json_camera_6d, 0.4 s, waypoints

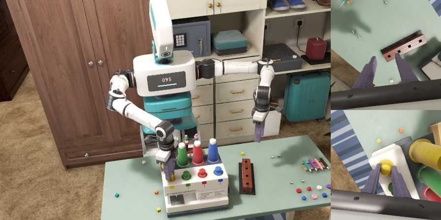R 21 298 1477, 9 84 53, 43 -52 74, 28. L 481 136 1646, 9 84 53, -48 50 -72, 50. Base. Camera 1270, -9 -84 -54
{"right": {"position": [0.021, 0.298, 1.477], "rotation": [-0.897, -0.163, 0.410, 0.432, -0.517, 0.739], "gripper": 0.028}, "left": {"position": [0.481, 0.136, 1.646], "rotation": [0.871, 0.196, -0.451, -0.484, 0.504, -0.715], "gripper": 0.050}, "base": [0.000, 0.000, 0.000]}

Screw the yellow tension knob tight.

{"right": {"position": [0.021, 0.299, 1.477], "rotation": [-0.220, -0.504, 0.835, 0.971, -0.192, 0.140], "gripper": 0.019}, "left": {"position": [0.481, 0.135, 1.646], "rotation": [0.871, 0.195, -0.451, -0.483, 0.504, -0.716], "gripper": 0.050}, "base": [0.000, 0.000, 0.000]}
